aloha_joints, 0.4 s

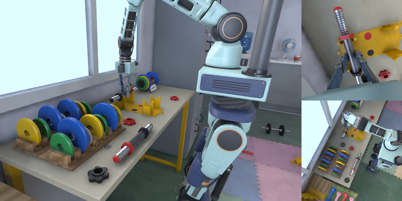R joints -17 58 -37 99 51 42 45, 525 -93 68, -1 0 -100, -100 4 1, 27. Torso joints 441. Base. Camera 25 828 377, 33 -89 -31, -93 -36 5
[-0.296, 1.009, -0.654, 1.734, 0.884, 0.729, 0.781, 0.19, 0.441, 0.000, 0.000, 0.000]

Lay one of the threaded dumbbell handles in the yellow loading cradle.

[-0.286, 1.014, -0.644, 1.734, 0.889, 0.728, 0.773, 0.36, 0.440, 0.000, 0.000, 0.000]
